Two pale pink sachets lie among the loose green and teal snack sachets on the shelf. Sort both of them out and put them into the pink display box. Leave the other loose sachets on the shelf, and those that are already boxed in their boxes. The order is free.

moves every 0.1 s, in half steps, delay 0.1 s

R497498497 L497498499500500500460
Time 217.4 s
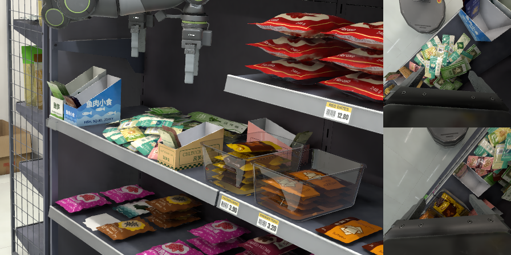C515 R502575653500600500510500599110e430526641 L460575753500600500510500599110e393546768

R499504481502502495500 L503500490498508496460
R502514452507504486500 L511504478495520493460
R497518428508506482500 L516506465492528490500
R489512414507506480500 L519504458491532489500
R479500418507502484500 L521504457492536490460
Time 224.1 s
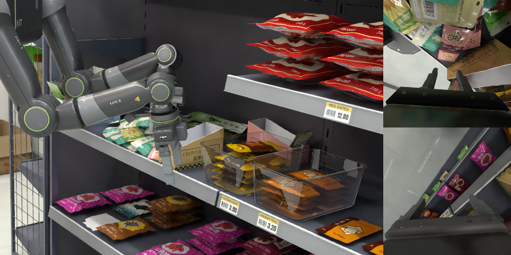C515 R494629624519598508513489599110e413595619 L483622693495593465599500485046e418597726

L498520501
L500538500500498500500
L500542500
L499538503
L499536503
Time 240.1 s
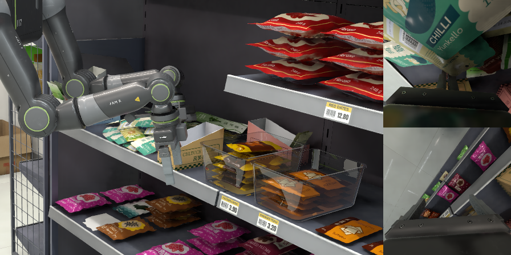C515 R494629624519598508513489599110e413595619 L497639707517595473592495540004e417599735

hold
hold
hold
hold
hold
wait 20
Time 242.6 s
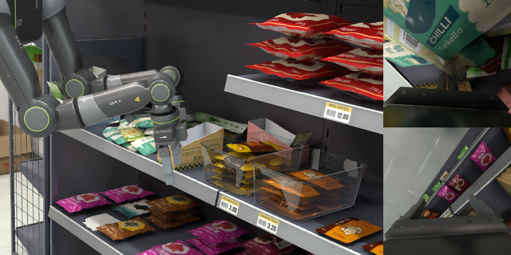C515 R494629624519598508513489599110e413595619 L497639707517595473592495540004e416599735

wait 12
L496498500500504500500
L494498496500508500500
L493498492500508500500
L490498491500508500500
L490498491500510500500
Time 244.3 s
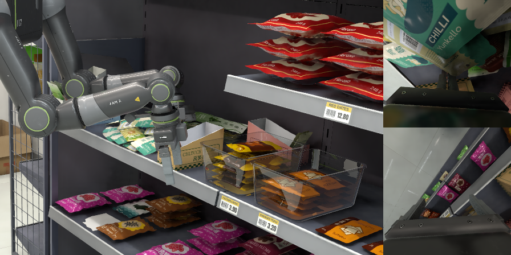C515 R494629624519598508513489599110e413595619 L496639706516595472593495536004e416599735

L490498491500512500500
L490498491500512500500
L487496490500512500500
L487496488500514500500
L487498488500516500500
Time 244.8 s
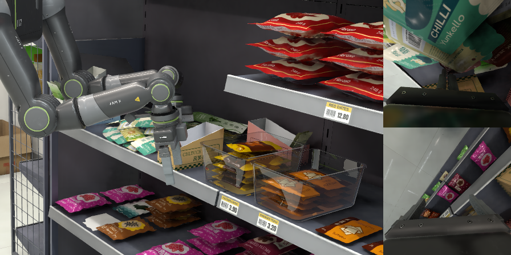C515 R494629624519598508513489599110e413595619 L493639703512595471597495525004e416599733

L487498488500516500500
L486496486500516500500
L483496485500518500500
L483496485500520500500
L483498485500520500500
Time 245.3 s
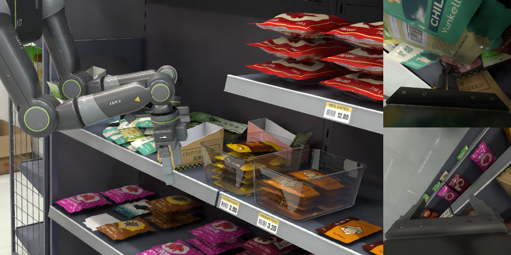C515 R494629624519598508513489599110e413595619 L490638700508595469599495509004e415599731

L482496483499520498500
L482488483499520498500
L485478484498518496500
L492460490496510491500
L497444497495500487500
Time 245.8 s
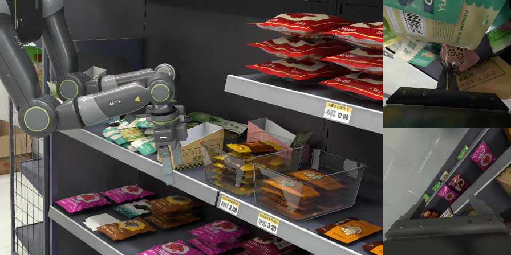C515 R494629624519598508513489599110e413595619 L486636695503595468599493491004e414599727

L501438497495496487500
L502440499495496487500
L502442499495496487500
L502442499493496488500
L502444499494496490500
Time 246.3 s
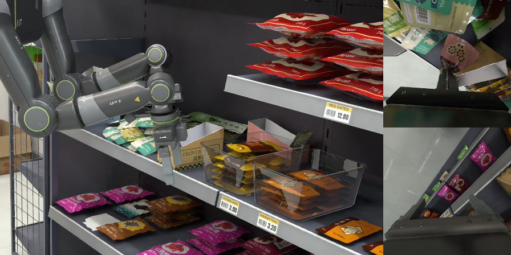C515 R494629624519598508513489599110e413595619 L486620694516592464598480493004e412599726

L502448499495496489500
L499468498
hold
L498498501
hold
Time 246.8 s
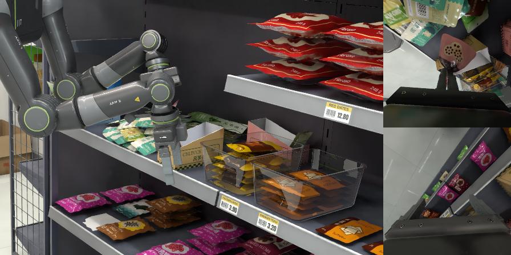C515 R494629624519598508513489599110e413595619 L487610694523589461596473497004e412599725

hold
hold
hold
hold
hold
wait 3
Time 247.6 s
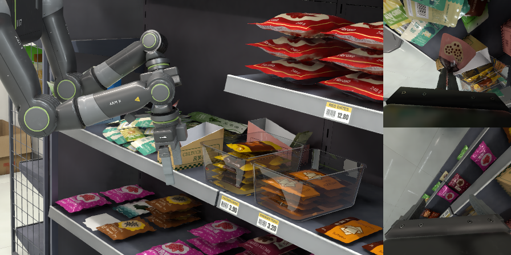C515 R494629624519598508513489599110e413595619 L487610694523589461596473496004e412599726

hold
hold
hold
hold
hold
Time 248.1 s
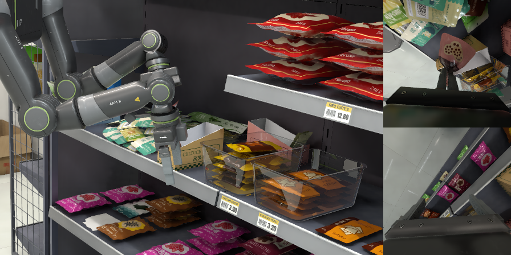C515 R494629624519598508513489599110e413595619 L487610694523589461596473496004e412599726

hold
hold
hold
hold
hold
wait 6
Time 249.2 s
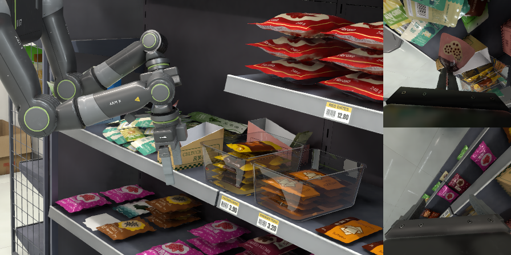C515 R494629624519598508513489599110e413595619 L487610694523589461596473496004e412599726

hold
hold
hold
hold
hold
hold
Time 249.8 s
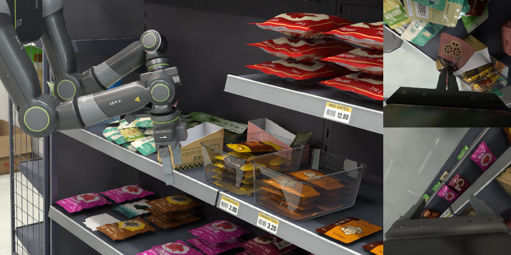C515 R494629624519598508513489599110e413595619 L487610694523589461596473496004e412599726

hold
hold
hold
hold
hold
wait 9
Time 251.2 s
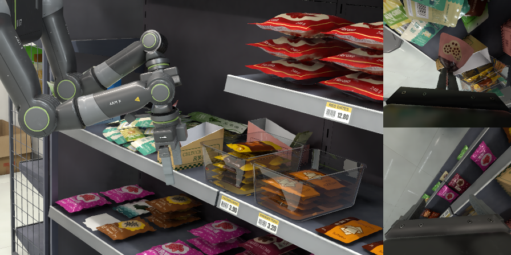C515 R494629624519598508513489599110e413595619 L487610694523589461596473496004e412599726

hold
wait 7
L504498500499498498500
L535494501495490498500
L569490504491482499500
L594488507487474501500
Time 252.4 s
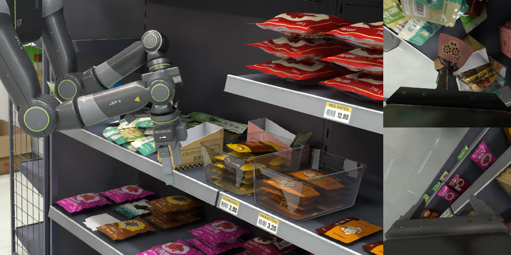C515 R494629624519598508513489599110e413595619 L490609694525588460596473500004e414599727

L607486508485470500500
L610484509486468497500
L608482510486468497500
L610482509484468498500
L610482511484468498500
